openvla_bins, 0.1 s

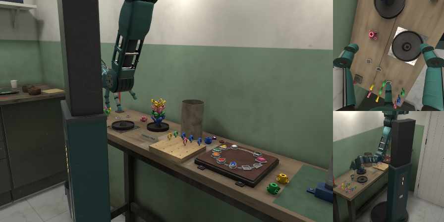R -230 -38 1226, 29 90 32, -76 42 -49, 148, tips 0 -84 153, 73 42 152, -73 42 153. Base. Camera 1254, 3 -96 -27

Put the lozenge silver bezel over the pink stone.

121 133 135 127 127 128 255 128 128 128 128 128 128 128 128 128 128 128 128
